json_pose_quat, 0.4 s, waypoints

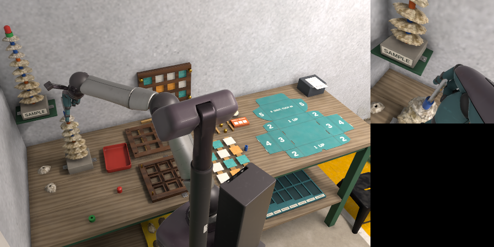R 706 177 309, 10 29 -95, 94 -34 0, 59, tips 15 -3 126, 15 98 126, 6 44 70, -10 41 63, -22 41 54. Base. Camera -425 540 1152, 57 -52 -64, -67 -74 1
{"arm": {"position": [0.706, 0.177, 0.309], "rotation": [0.089, -0.808, -0.568, -0.127], "gripper": 0.059, "thumb": [0.015, -0.003, 0.126], "index": [0.015, 0.098, 0.126], "middle": [0.006, 0.044, 0.070], "ring": [-0.010, 0.041, 0.063], "little": [-0.022, 0.041, 0.054]}, "base": [0.000, 0.000, 0.000]}

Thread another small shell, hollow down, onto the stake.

{"arm": {"position": [0.703, 0.172, 0.311], "gripper": 0.071, "thumb": [0.015, -0.012, 0.123], "index": [0.015, 0.106, 0.124], "middle": [0.006, 0.044, 0.073], "ring": [-0.010, 0.041, 0.067], "little": [-0.021, 0.039, 0.059]}}
